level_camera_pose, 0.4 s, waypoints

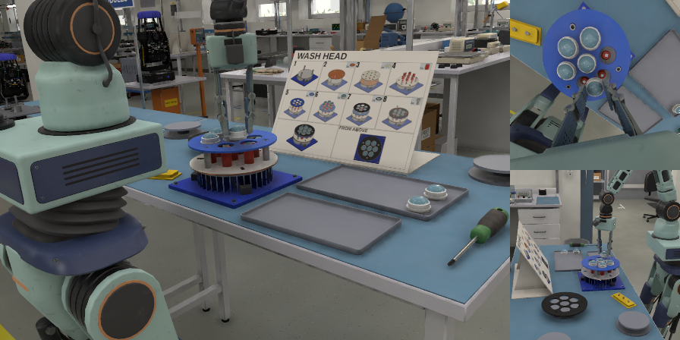R -51 217 1034, 1 100 0, 98 -1 20, 37. Base. Camera 371, -2 30 95, 100 6 0
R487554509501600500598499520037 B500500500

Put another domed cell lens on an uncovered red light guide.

R480556509500600500596500527030 B500499500
